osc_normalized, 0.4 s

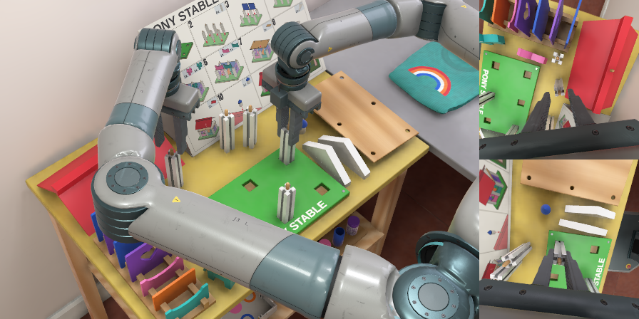R 575 -75 826, -1 -1 -100, -100 7 1, 24. L 706 148 874, 0 0 -100, 93 36 0, 41. Base. Camera -26 666 1908, 45 -44 -78, -70 -71 0

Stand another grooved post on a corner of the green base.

[0.001, 0.000, -0.002, 0.000, 0.000, 0.000, 0.99, 0.001, -0.004, -0.043, 0.000, 0.000, 0.000, 0.36, 0.000, 0.000, 0.000]
